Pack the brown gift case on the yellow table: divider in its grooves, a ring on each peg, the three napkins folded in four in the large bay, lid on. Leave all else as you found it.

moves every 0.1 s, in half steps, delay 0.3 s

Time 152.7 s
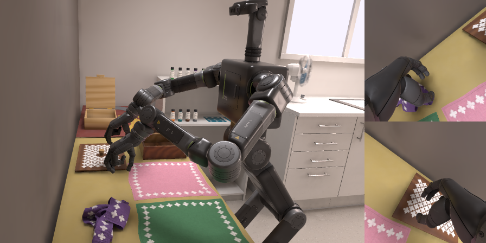C516 R439616554500600500403500477040t515519624i524574625m506574625r490540566l479539560e483567637 L454616493501600500597499523040t515480624i524426625m507426626r490460566l478461560e538584450

R503498501
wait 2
R503498501
B496500500
B485500500
R505496501 B470500500
B456501500
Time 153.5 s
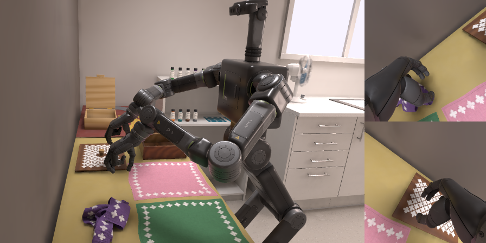C516 R439616554500600500403500477040t515519624i524574625m506574625r490540566l479539560e483567638 L454616493501600500597499523040t515480624i524426625m507426626r490460566l478461560e539584450

B445501500
B438501500
B436501500
B439501500
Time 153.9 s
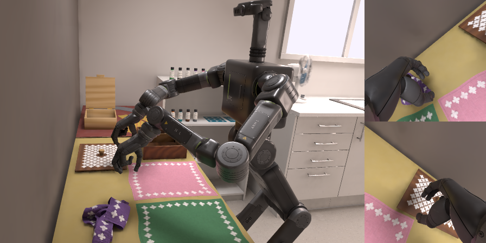C516 R452616558500600500403500477040t515519624i524574625m506574625r490540566l479539560e499567642 L466616496501600500597499523040t515480624i524426625m507426626r490460566l478461560e555584453

B445501500
B456501500
B469501500
B484500500
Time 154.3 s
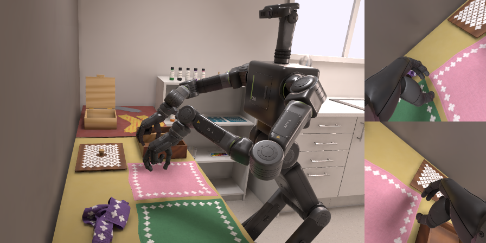C516 R478616564500600500403500477040t515519624i524574625m506574625r490540566l479539560e523567648 L492616503500600500597500523040t515480624i524426625m507426626r490460566l478461560e579584460

hold
hold
hold
hold
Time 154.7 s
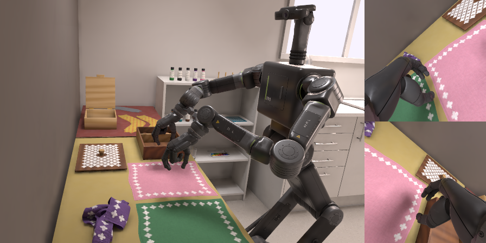C516 R489615567500600500403500477040t515519624i524574625m506574625r490540566l479539560e531567650 L504616505500600500597500523040t515480624i524426625m507426626r490460566l478461560e587584462

hold
hold
hold
hold
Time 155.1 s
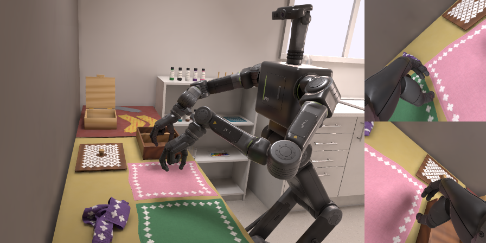C516 R487616566500600500403500477040t515519624i524574625m506574625r490540566l479539560e531567650 L502616505501600500597499523040t515480624i524426625m507426626r490460566l478461560e587584462

hold
hold
R503520501 L503520501
R504544502 L504544502
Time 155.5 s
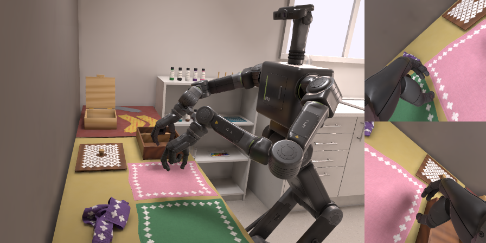C516 R488616566500600500403500477040t515519624i524574625m506574625r490540566l479539560e531567650 L502616505501600500597499523040t515480624i524426625m507426626r490460566l478461560e587584462

R504572502 L504572502
R503578501 L502578503
R503574501 L504574502
R504554500500500500500 L503556501
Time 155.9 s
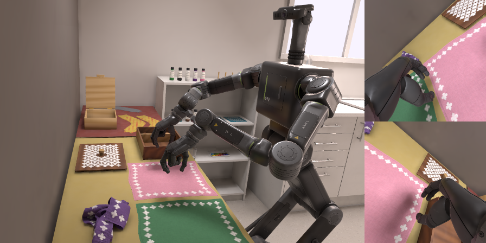C516 R488622566500600500403500477040t515519624i524574625m506574625r490540566l479539560e532570649 L503622505501600500597499523040t515480624i524426625m507426626r490460566l478461560e589587463

R503528501 L503530501
R503510501
hold
hold
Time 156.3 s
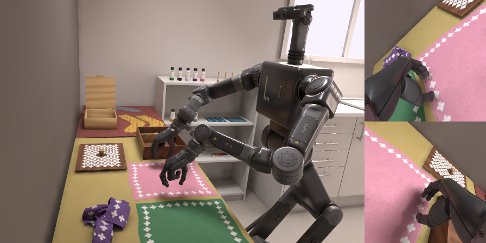C516 R488635566501600500403501477040t515519624i524574625m506574625r490540566l479539560e535576648 L503635506501600500597499523040t515480624i524426625m507426626r490460566l478461560e591591465

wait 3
R503496501e495492499 L502496499
hold
L503496501
hold
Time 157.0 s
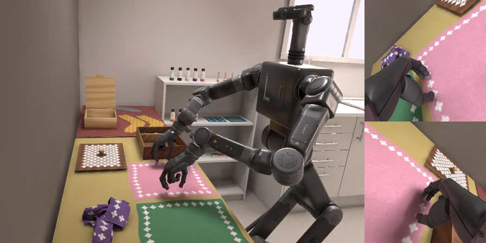C516 R488636567501600500403501477040t515519624i524574625m506574625r490540566l479539560e534576648 L503636506501600500597499523040t515480624i524426625m507426626r490460566l478461560e591591465

hold
hold
R502510499 L502510499
R502522499 L502524499
R503530498 L503532501
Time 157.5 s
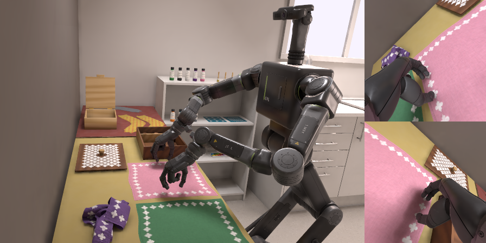C516 R488636567501600500403501477040t515519624i524574625m506574625r490540566l479539560e534575648 L503636506501600500597499523040t515480624i524426625m507426626r490460566l478461560e591591465

R502526499 L503528501
R502516499 L503516501
hold
R503502501 Lm500499500
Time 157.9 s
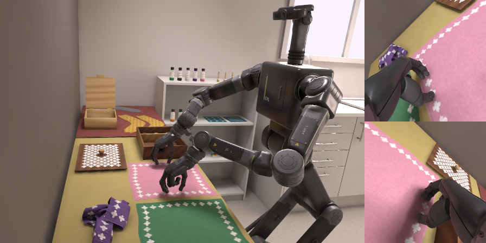C516 R488641566501600500403501477040t515519624i524574625m506574625r490540566l479539560e535577647 L503641506501600500597499523040t515480624i524426625m507426626r490460566l478461560e592593466

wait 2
Rt500505500i500496500m500496500 Lt500495500i500504500m500504500
hold
Ri500496500m500496500 Li500504500m500504500
Rt500504500i500496500m500496500 Lt500495500i500504500m500504500
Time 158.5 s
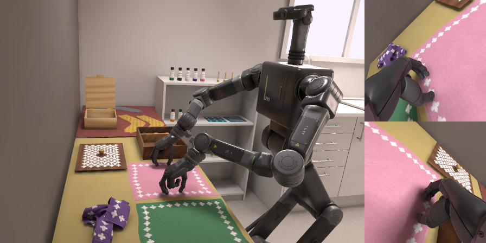C516 R488641566500600500403500477040t515520624i524574625m506574625r490540566l479539560e535578647 L503641506500600500597500523039t515480624i524426625m507426625r490460566l478461560e592593466

Rt500504500i500496500m500496500 Lm500504500
Rt500504500i500496500m500496500 Lt500495500i500504501m500504501
Rt500504500i500495500m500496500 Lt500495500i500504501m500504501
Rt500505500m500496500 Lt500495500i500505500m500505500
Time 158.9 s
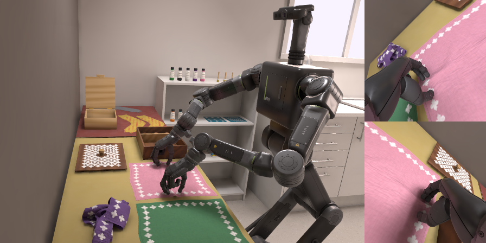C516 R489641566500600500403500477029t515524624i524569625m506568625r490540566l479539560e535578647 L503641506500600500597500523030t515476625i524432625m507432625r490460566l478461560e592593466

Rt500505500i500495500m500496500 L503504501t500495500i500506500m500506500
Rt500505500i500495500m500496500 Lt500495500i500506500m500506500
Rt500505500i500495500m500496500 Lt500495500i500506500m500505500
Rt500505500i500495500m500496500 Lt500495500i500506500m500506500
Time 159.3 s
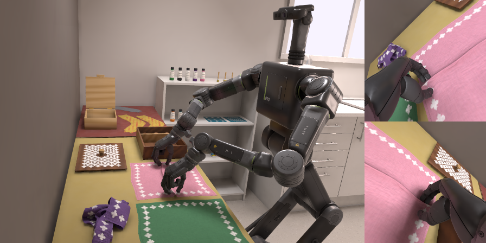C516 R488641566501600500403500477020t515529624i524564625m506563625r490540566l479539560e535578647 L503641506500600500597500523019t515470625i524437626m507438625r490460566l478461560e592593466

Rt500505500i500495500m500495500 Lt500495500i500506500m500506500
Rt500505500i500495500m500495500 Lt500494500i500506500m500506500
Rt500505500i500494500m500495500 Lt500494499i500506499m500506499
Rt500506500i500494500m500495500 Lt500493499i500507498m500506499
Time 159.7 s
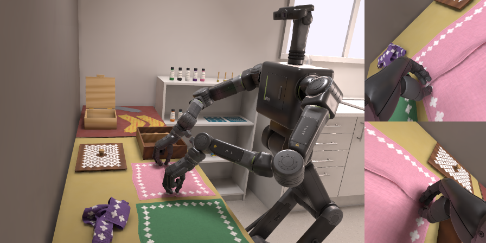C516 R489641566500600500403500477009t515534625i524557625m506558625r490540566l479539560e535578647 L503641506500600500597500523006t515465625i524445626m507445626r490460566l478461560e592593466

Rt500506500i500494499m500495500 Lt500492498i499504499m499503499
Rt500507499i499494498m500494499 Lt501485496i497507498m499506497r500500498l501500498
Rt501504499i499496499m500496499 Lt501478492i496509496m498509495r500500497
Rt501512496i498495498m500495497r500500499l500500499 Lt502477492i497510496m499510495l501500497
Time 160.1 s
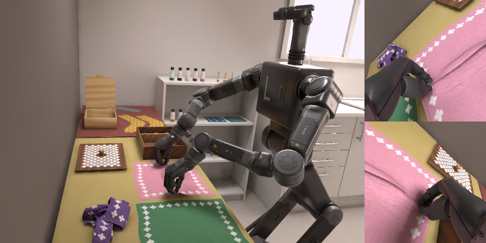C516 R488641566500600500403500477000t514538625i525552626m506553626r490540566l479539560e535578647 L503641506500600500597500523000t515464626i525449626m507449626r490460566l478461560e592593466

Rt502518494i497492497m499493496r500500497l500500498 Lr500500497
Rt502523491i496491496m499491494l500500497 Lm499509495r500500497l501500497
Rm499491495r500500497 Lt501479492r500500497
Ri497491496r500500497l501501497 Lr500500497l500500498
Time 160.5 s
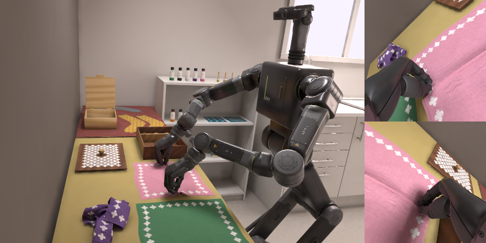C516 R488641566500600500403500477000t514538626i524549625m507552626r490540566l479539559e535578647 L503641506500600500597500523000t516462625i524450625m507450626r491460563l479461557e592593466

R501488502r500500497 L502488499r499500497l500500498e496490493
R497456502r500500497l501501498 L499456498l500500498
R487424498r500500497l500500498 L490426495r500499498l500499498
R476406496501498502500l500500498 L480408494
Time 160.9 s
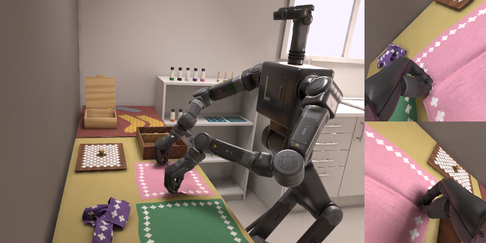C516 R488641566500600500403500477000t514541625i523550625m507552625r490540562l479540555e535577647 L503641506500600500597500523000t516461625i525451625m505451625r491460560l479461554e592593466

R470402493r500501497l500500498e475452494 L471402492500498500500l500499499
R464402491l500501498e475450490 L469400491r499499499l500499499
R464404491500498500500e476452487 L469402491500498500500
R464404491r499501499e479456485 L469404491r500499499l500499499
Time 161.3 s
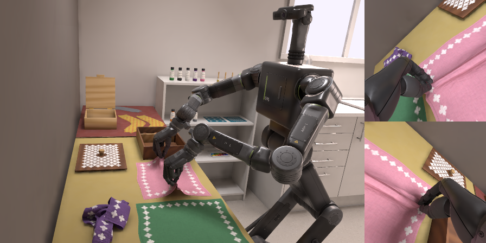C516 R485627565500600500403500476000t514541625i524550625m507552625r491540558l479540553e532571647 L500627505500600500597500523000t516460625i525451625m505451625r491460557l479460552e587587464

R467410492500498500500l500501499e482458485 L470410493498498501500r500498499
R471416492500498500500r499502499e483460484 L473416493
R480438494l500501500 L481438495
R491466496
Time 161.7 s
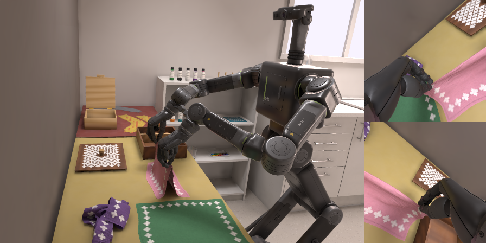C516 R478609564500600500403500475000t514541625i524550625m507552625r490542556l479541551e527562645 L493609503500600500597500524000t516460625i525451625m505451625r490459556l478458551e579579465

L500490500
hold
L503498501
hold
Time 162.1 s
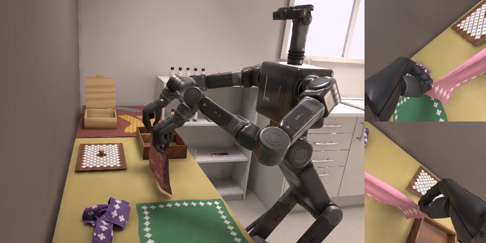C516 R474599562500600500403500475000t514541625i524550625m507552625r490543556l478542551e526558643 L490599502500600500597500525000t516460625i525451625m505451625r490457556l478458551e576575466

hold
hold
R501500502
hold
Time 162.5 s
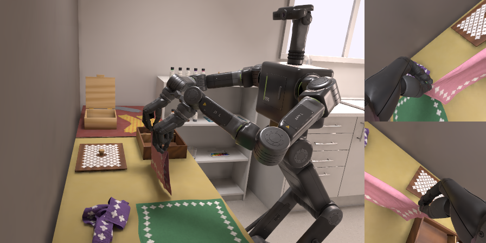C516 R474599562500600500403500475000t514541625i524550625m507552625r490543556l478542551e526558643 L490599502500600500597500525000t516460625i525451625m505451625r490457556l478458551e576575466

hold
hold
hold
hold
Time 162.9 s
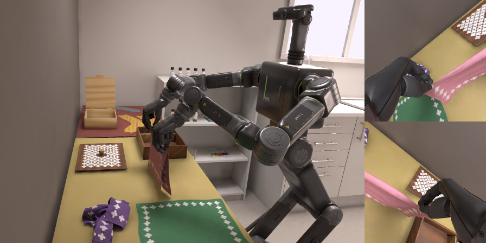C516 R474599563500600500403500474000t514541625i524550625m507552625r490543556l478542551e526558643 L490599502500600500597500525000t516460625i525451625m505451625r490457556l478458551e576575466

hold
hold
hold
hold
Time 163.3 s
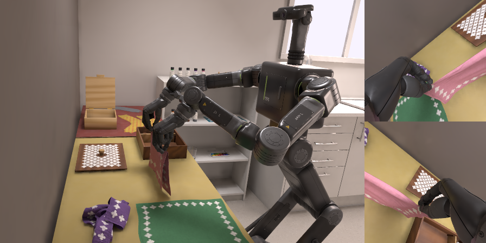C516 R474599563500600500403500475000t514541625i524550625m507552625r490543556l478542551e526558643 L490599502500600500597500525000t516460625i525451625m505451625r490457556l478458551e576575466

hold
hold
hold
hold
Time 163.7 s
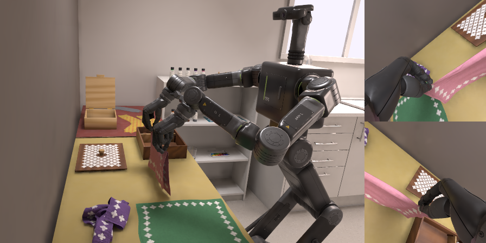C516 R474599563500600500403500475000t514541625i524550625m507552625r490543556l478542551e526558643 L490599502500600500597500525000t516460625i525451625m505451625r490457556l478458551e576575466

R515522502497500507500 L515522502500500507500
R530548507497500514500 L529548506498498513500
R548568513495500519500 L548568510495498519500
R556564515495500522500 L555564513495500522500e564544478
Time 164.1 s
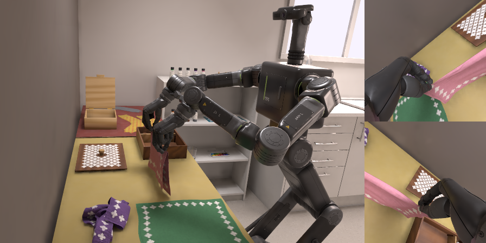C516 R474600563499600500403499475000t514541625i524550625m507552625r490543556l478542551e526559644 L490600502499600500597501525000t516460625i525451625m505451625r490457556l478458551e577576465

R563562518495500522500 L563564515495500522500
R564560517493500523500 L566560516495500522500
R564560517493500523500 L567560518495500522500
R564560517495500522500e537544529 L566560516493500523500
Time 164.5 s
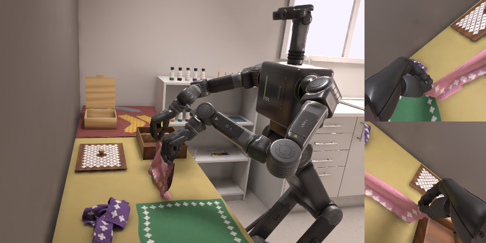C516 R484613565485599496404485475000t514541625i524550625m507552625r490543556l478542551e532568651 L500613505485599496595515525000t516460625i525451625m505451625r490457556l478458551e589585461

R564560517496500524500e536542525 L564560517493500523500
R566560516496500524500 L566560516493500523500
R567560518493500523500 L566560516495500522500
R567558518493500523500 L566558516495500522500e571528506
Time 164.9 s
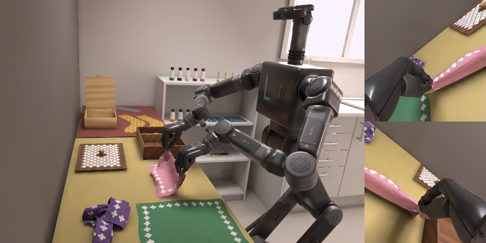C516 R496625568470595492408469476000t514541625i524549625m507552625r490543556l478542551e539577657 L512625508470595492592531524000t516460625i525451625m505451625r490457556l478458551e603594460

R564550517495500522500 L564550517495500522500e562524506
R556536515495500519500 L557538517495500519500
R534520510 L536522509496500512500
R514508503499500505500
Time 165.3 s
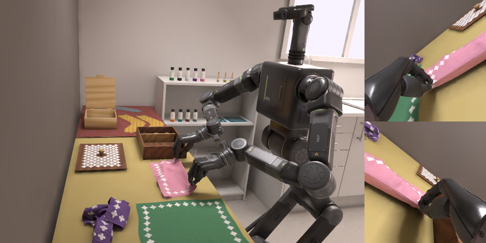C516 R508636572456589488414455477000t514541625i524549625m507551625r490543556l478542551e548586660 L524636511456589489586545523000t516460625i525451625m505451625r490457556l478458551e617599461

hold
hold
hold
L500498500
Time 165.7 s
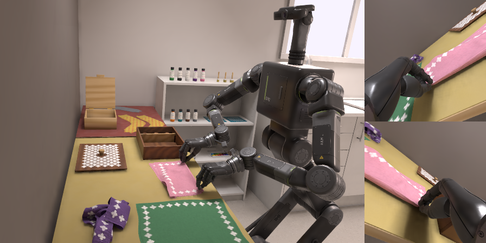C516 R513639573451586487416450478000t514540625i523549625m507551625r490543556l478542551e552589661 L528639512451586487584550522000t516460625i525451625m505451625r490457556l478458551e621601462

hold
R497498499 L500500500
hold
hold
hold
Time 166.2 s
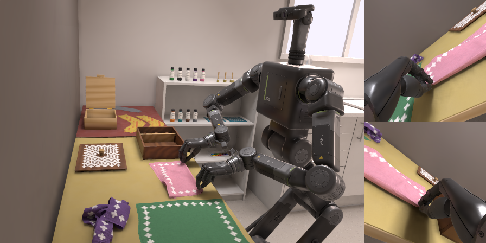C516 R512639573451586487416450478000t514540625i523549625m507551625r490543556l478542551e551589661 L528639512452587487584550522000t516460625i525451625m505451625r490457556l478458551e621601462

Rt502519493 Lm500508496
Rt502512495i499496498m499496497r500499502l500499501 Lt501487495i498504498m500502498r500501502l500501501
Rt501499498i500507500m499506499r500499504l501498505 Lt500500498i500491501m501492499r500502506l501502505
Rt501490499i501513501m499512500r501497507l501497506 Lt499509499i500487500m500486500l500501505
Rt501488500i500515501m500513501r500498507l501498506 Lt499512500i499489499m500486501l501501507
Rt500490501i500510500m500508501r500499505 Li499492499m500491501r500500502
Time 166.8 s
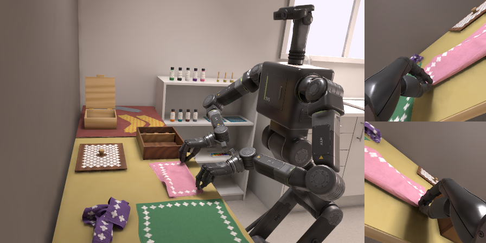C516 R512639572451586487416450478000t514540624i524551625m507553624r490542558l478541553e551589661 L528639512452587487584550522000t516459624i525448626m506449624r490459558l478459553e621601462

Ri500503499m500502500r500500502 Li499496500m500497500r500500502l501501503
Rt500499500r500500502l500500501 Lt500501500r500500502
Rr500500501l500500501 Lr500500502
Lr500500502
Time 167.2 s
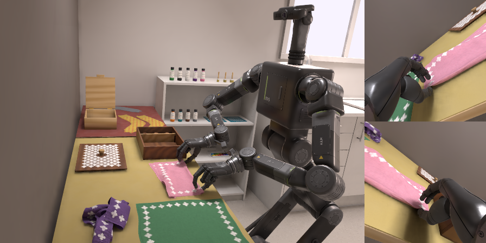C516 R512639573451586487416450478021t515529624i524564625m506565625r490540565l479539559e551589661 L528639512452587487584550522021t515471624i524436625m506435625r490459563l479461559e621601462

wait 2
Re508504502
Re529520508
Re548536510
Re560544510 L500500500
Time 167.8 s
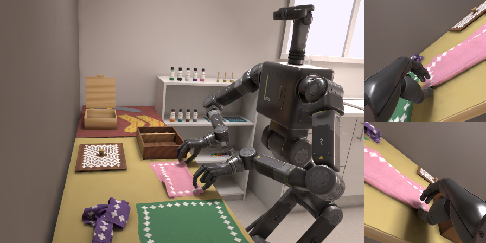C516 R512639573451586487416450478020t515529624i524564625m506564625r490540566l479539559e552589661 L528639512452587487584550522021t515471624i523435625m506435625r490459565l479461560e621601462

Re564544505
Re567544502
Re566542497
Re569540493
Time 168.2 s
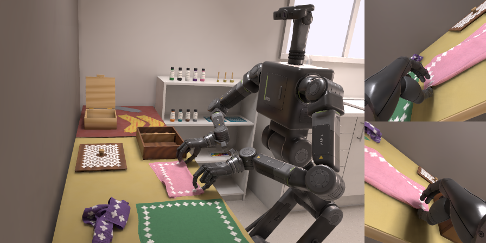C516 R512639573452587487416450478020t515529624i524564625m506564625r490540566l479539559e562597663 L528639512452587487584550522021t515471624i523435625m506435625r490459565l479461560e621601462

Re570540488
Re574540483
Re574538476
Re576536470
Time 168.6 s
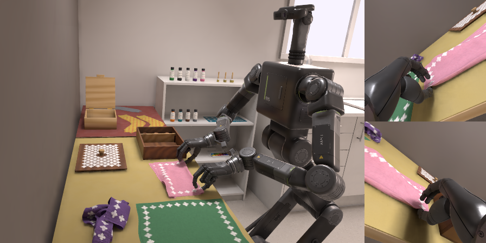C516 R512639573452587487416450478020t515529624i524564625m506564625r490540566l479539559e575605661 L528639512452587487584550522021t515471624i523435625m506435625r490459565l479461560e621601462

Re577534465
R503480501t500494500i500507500m500507500e558524472 L503480501t500506500i500494500m500494500
R507444503t500488500i500512500m500512500e525510487 L507444503t500512500i500488500m500488500
R502418496502492499500e480494505 L507420507499508498500
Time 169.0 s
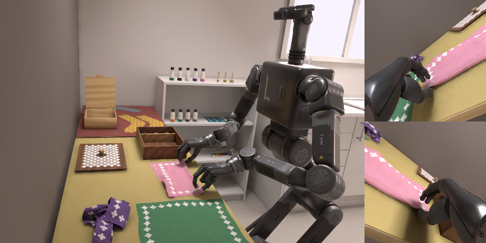C516 R512639573452587487416450478020t515529624i524564625m506564625r490540566l479539559e590612656 L528639512452587487584550522021t515471624i523435625m506435625r490459565l479461560e621601462

R492420484507478496500e438482514 L498420515496522493500
R479442466514460492500e401466523 L488442526492540486500
R468472452520442487500 L480470536490558480500
R460490442524430485500 L477490542488568477500
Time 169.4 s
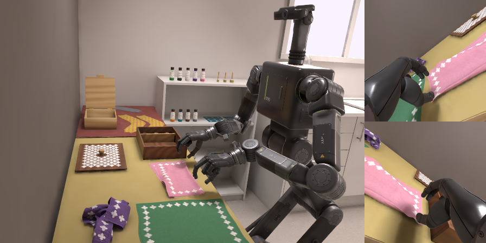C516 R513626571453587486417451472043t515518624i524576625m506576625r490540566l479539559e588612656 L529626514452587489586549517043t515482624i523424625m506424625r490459565l479461560e619597458

R458498439524426485500 L476498545487574475500
R460498438524426485500 L477498547487574475500
R460498438523426484500 L480498548487574475500e415414479
R460496438523428484500 L480498548487574475500
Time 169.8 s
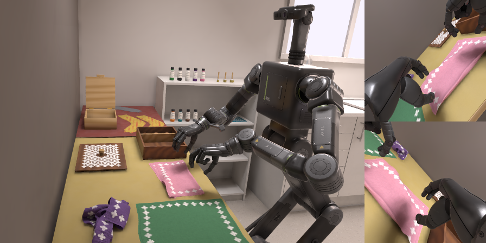C516 R507623561468593483434465433044t515517624i524576625m506576625r490540566l479539559e563600659 L526623522463593500590536475045t515483624i523424625m506423625r490459565l479461560e610586450

R458496439521428485500 L477498547487574475500
R461496440522430486500 L476496545487570475500
R461496440522432486500 L478496544486568478500e408442542
R468502440520434487500 L480502545487566480500e421474555
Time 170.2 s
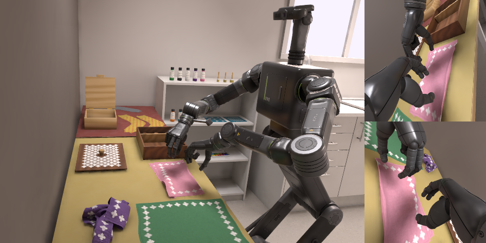C516 R500623549485598487472483406044t515517624i524576625m506576625r490540566l479539559e541584651 L522623531481598504571517432045t515483624i523424625m506423625r490459565l479461560e592569448

R474518446518440487500 L486520542490560480500
R481540458513452490500 L490540534492546484500
R491560477507474496500 L496562521496526490500
R497566495503490501500 L502564511
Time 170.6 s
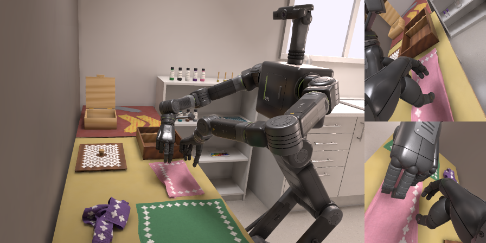C516 R493624538498600497514498401044t515517624i524576625m506576625r490540566l479539559e529575628 L518625539496600501537502407045t515483624i523424625m506423625r490459565l479461560e576562458

R502544503 L504542502500502500500
L503514501
hold
hold
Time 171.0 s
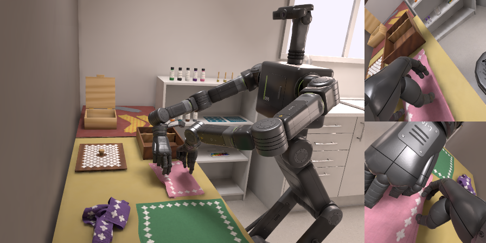C516 R492636535500600500526500403044t515517624i524576625m506576625r490540566l479539559e530577617 L518636542501600500526499403045t515483624i523424625m506423625r490459565l479461560e573568464

R503512501500498500500 L493510500500496500500
R505524501500496500500 L486522499501494502500
R507530500500496500500 L488528500
R504524500 L496526500
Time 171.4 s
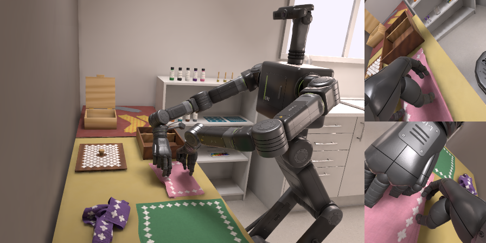C516 R492636535500600500526500404044t515517624i524576625m506576625r490540566l479539559e531577616 L517636542501600500526499404045t515483624i523424625m506423625r490459565l479461560e573568465

R503516501 L500516500498500501500
hold
Rm500501501
Ri499501501 Lm500500501
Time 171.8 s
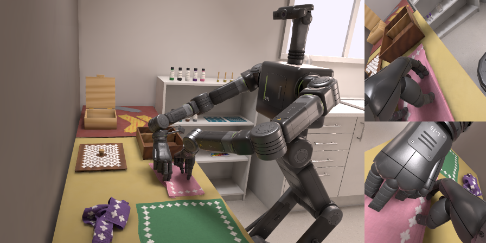C516 R492641535500600500528500404044t515517624i524576625m506576625r490540566l479539559e532579614 L515641542500600500528500404045t515483624i524424625m506424625r490459565l479461560e573571466

hold
Rt500505500i500496500m500496500 Lt500495500i500504500m500504500
Ri500495500 Lm500505500
Ri500495500m500496500 Li500504500
Rt500504500i500495500m500496500 Lt500496500i500504500m500504500
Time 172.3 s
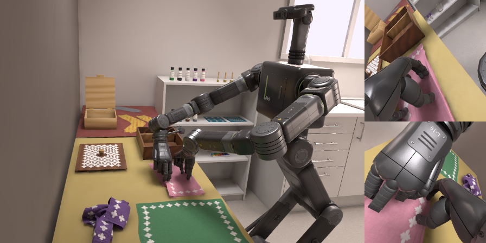C516 R493641535500600500528500404042t515518624i524575626m506575625r490540566l479539559e532579614 L515641542500600500528500404043t515482624i524424625m506425625r490459565l479461560e573571466

Ri500495500m500496500 Li500504500m500504500
Rt500504500i500495500m500496500 Lt500496500i500504500m500504500
Rt500504500i500495500m500496500 Lt500496500i500504500m500504500
Rt500504500i500495500m500496500 Lt500496500i500504500m500504500
